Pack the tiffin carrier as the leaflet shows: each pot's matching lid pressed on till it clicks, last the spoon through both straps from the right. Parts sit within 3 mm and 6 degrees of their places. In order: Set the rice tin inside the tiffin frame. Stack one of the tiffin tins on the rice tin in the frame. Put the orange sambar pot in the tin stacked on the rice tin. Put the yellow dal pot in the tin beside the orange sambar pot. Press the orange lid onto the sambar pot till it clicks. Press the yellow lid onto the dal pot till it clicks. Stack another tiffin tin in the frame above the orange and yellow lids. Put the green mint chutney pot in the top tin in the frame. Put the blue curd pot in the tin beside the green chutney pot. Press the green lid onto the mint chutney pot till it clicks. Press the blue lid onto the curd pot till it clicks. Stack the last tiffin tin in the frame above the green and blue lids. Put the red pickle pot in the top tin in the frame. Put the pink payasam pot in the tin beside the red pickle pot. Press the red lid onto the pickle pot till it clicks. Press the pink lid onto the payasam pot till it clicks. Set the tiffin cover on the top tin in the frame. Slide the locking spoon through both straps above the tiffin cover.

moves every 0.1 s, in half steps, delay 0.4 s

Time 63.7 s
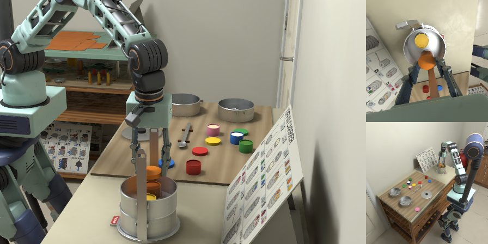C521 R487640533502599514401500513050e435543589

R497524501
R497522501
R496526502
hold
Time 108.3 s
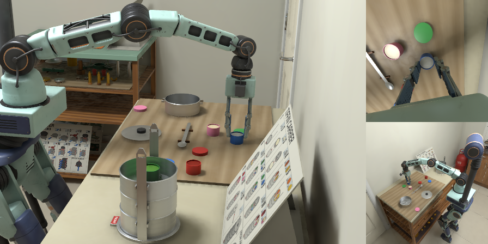C521 R551664653499600493599500487043e468573639

R495428493
R489412480
R475416456
R460432429e461422443
R451448412502498501500e455424435
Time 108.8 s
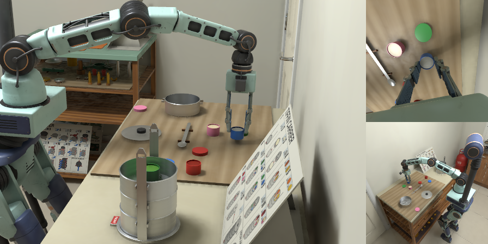C521 R551655653499600493599500487043e467569639

R450454411e451432442
R449458413e451442449
R450456411499498502500
R451458409
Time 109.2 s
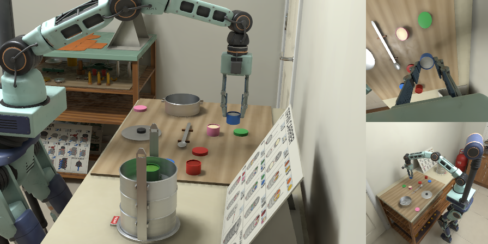C521 R545641642500600493599499487043e462556632

R451458409
R449458408
R451456409499498502500
R451456409
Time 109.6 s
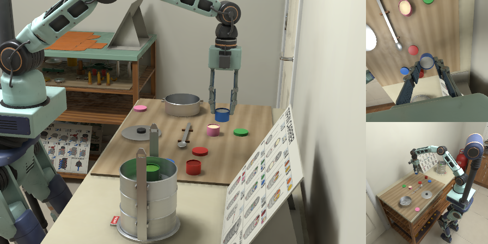C521 R534632622500600493599499489043e450543620

R450458411
R448458410500498500500
R451458409
R451458412
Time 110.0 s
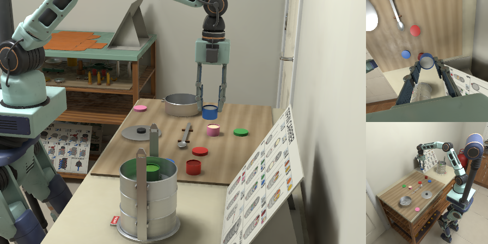C521 R524622602500600493599500490043e440534612

R451458409
R450458411499498502500
R451458409
R451458412
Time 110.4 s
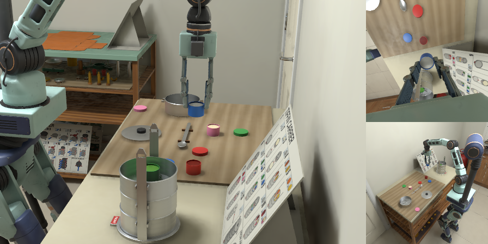C521 R513613582500600493600499491043e430528606

R451458409500500500500
R451458409500498500500
R451464409
R452482408
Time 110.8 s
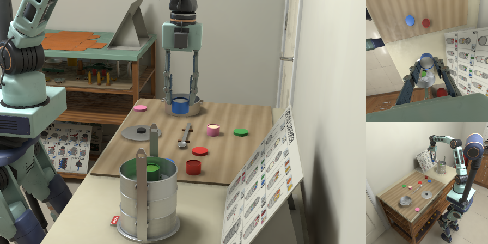C521 R502604562499600493600500492043e423526602

R454504407500498500500
R467542421
R479576440
R490592457
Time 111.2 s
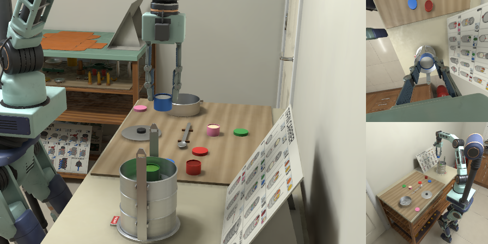C521 R492596542500600493600500493043e418527596

R496590470
R499574478
R499558486
R499540490
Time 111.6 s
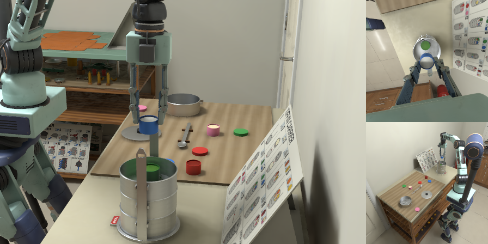C521 R485609526499600494600500494043e418533586

R500528493
R500514496
hold
hold
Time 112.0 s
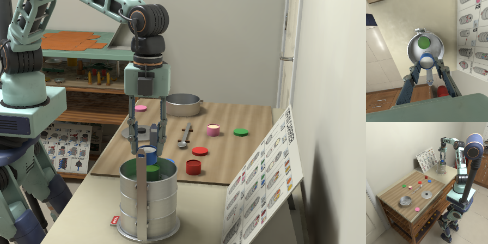C521 R485623522500600493600500494043e419537582

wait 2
R500510488
R500524477
R501542478
R501548487
